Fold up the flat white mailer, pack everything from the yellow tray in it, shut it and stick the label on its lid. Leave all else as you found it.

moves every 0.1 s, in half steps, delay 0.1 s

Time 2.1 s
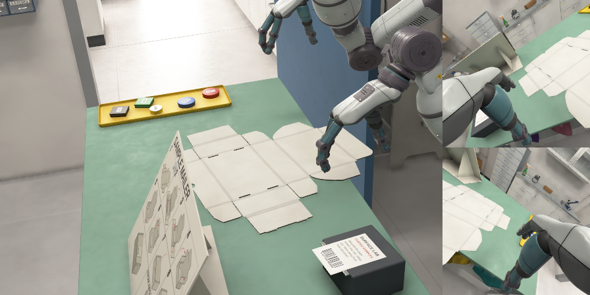C530 R537651658501600500404501473119t521486652i530630654m506630655e605685720 L555663519500600500596500526119t521514652i530370654m506370654e655693513

hold
R487506494500496500500t500503501i500497501m500496500e497490515 L506504519500506504500t500497501i500503501m500504500
R467516482500492500500t500507501i500493501m500493500e495472540 L518508547501514511500t500493501i500507501m500507500
R456524475500490500500t500510501i500490501m500490500e493458552 L524512567503520514500t500490501i500510501m500510500
R452526472498488501500t500510500i500490500m500490500e491454553 L523512570503522517500t500490500i500510500m500510500
R450526473497488502500t500510500i500491500m500490500e491468533 L525514569503522517500t500490500i500509500m500511500
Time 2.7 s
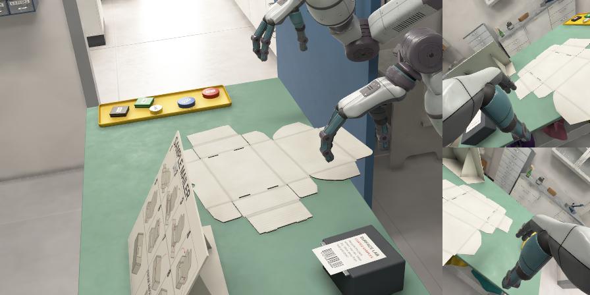C530 R529656653501600502406502467101t522497653i530618655m506620654e603677729 L559665532490599502599510513101t522503653i530382655m506381654e662700518

R501498497500500500500t500510500i500490500m500489500 L499498494499498498500t500490500i500509500m500511500
Rt500510500i500490500m500489500 Lt500490500i500510500m500511500
Rt500511500i500490500m500489500 Lt500495500i500510500m500505500
Rt500511500i500490500m500490500 L497506499502500499500t500496500i500503500m500505500
Rt500499500i500501500m500499500 Lt500496500i500503500m500504500
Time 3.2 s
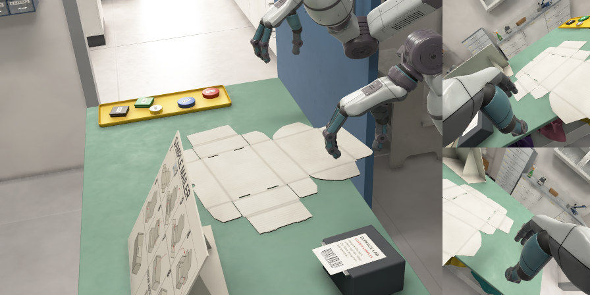C530 R529656653501600502406502467068t521514653i530602655m506602655e602678728 L558665531491600501599509514076t522491653i530396655m506394654e661699518

Rt500504500i500497500m500498500 L503498501
Rt501515499i500490499m500494499 Lm500501500
Rt500501500i500499500m500498500 Lt500489499i500508499m500504499
Rt500498500i500501500m500497500 Lt500499500i500501500m500501500
Rt499499500i500499500m500500501 Lt500501500i500498500 B501501500
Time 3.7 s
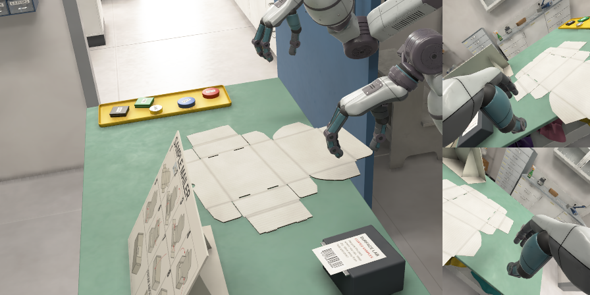C530 R529655653501600502406502467061t522518653i530599655m506598654e602678728 L559665531490600502599509514062t522482653i530402654m506399654e662700518

Rt501515498i500488498m500496499 B503505500
R500500500t500501500i500499500m500499500 Lm500499500 B506511500
Rt500497500i500502500 B510517500
B514522500
Ri500501500 B516527500
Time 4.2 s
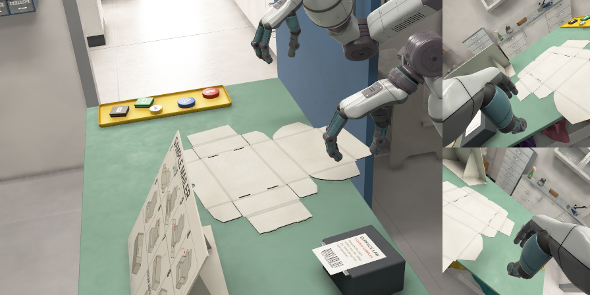C530 R527655646501600501406501467055t521521653i530595654m506596654e600678721 L557665524490600501599509514068t521486653i530398655m506398654e659699510

R499502498500500500500 B518530500
B520533500
B521535499
B521536499
R499500498 B521535500
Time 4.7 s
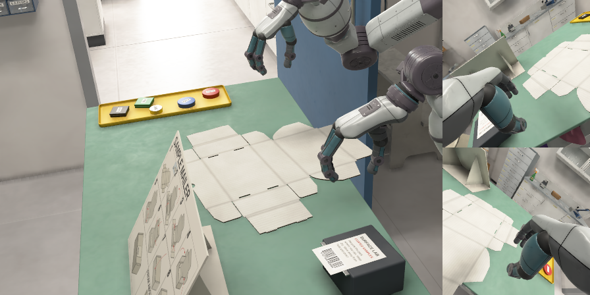C530 R522656626501600501406501467056t521520653i530596654m506597654e595678701 L551665503490600501599509514068t521486653i530398655m506398654e654699490

B521534500
B520532500
B517529500
B515526500
B513521499
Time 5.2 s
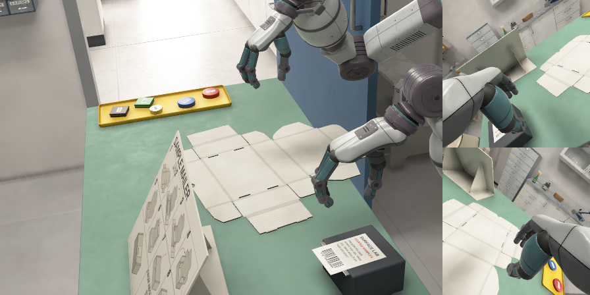C530 R516656606501600502406502467056t521520653i530596654m506597654e590678682 L545665484490600502599509514068t521486653i530398655m506398654e648700471

B510516499
B506511500
hold
hold
hold
